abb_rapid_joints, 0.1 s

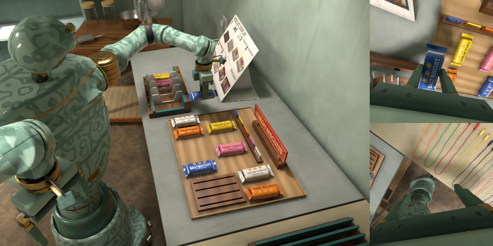R joints 141 57 -98 122 -102 125 -158, 370 -244 314, 0 0 -100, 0 -100 0, 110. L joints 98 98 -86 114 127 -111 91, 354 505 135, 1 0 -100, 63 -77 1, 41. Torso joints 275. Base. Camera 753 -400 838, -36 66 -66, 89 46 -3
T_ROB_R: MoveAbsJ [140.6,57.5,-98.4,121.7,-101.8,125.2,-158.3], vmax, fine, tool0;
T_ROB_R: g_MoveTo 110.0;
T_ROB_L: MoveAbsJ [97.7,98.4,-85.9,113.9,126.9,-110.6,90.6], vmax, fine, tool0;
T_ROB_L: g_MoveTo 41.3;
Set_torso [274.8];
Set_base [0.0,0.0,0.0];

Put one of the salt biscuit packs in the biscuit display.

T_ROB_R: MoveAbsJ [141.0,57.4,-98.3,121.6,-101.7,125.6,-158.5], vmax, fine, tool0;
T_ROB_L: MoveAbsJ [99.7,107.9,-87.3,117.0,127.8,-111.8,84.8], vmax, fine, tool0;
T_ROB_L: g_MoveTo 39.2;
Set_torso [272.9];
